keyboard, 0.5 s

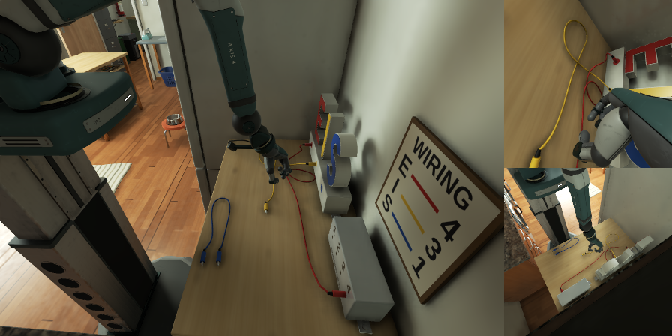R 79 488 546, 19 88 -44, 64 23 74, 12, tips 17 28 106, 17 66 108, 6 43 74. Base. Camera 541, -2 62 79, 100 3 0

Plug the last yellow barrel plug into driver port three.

> a33 f19 s54 i8 e17 l6
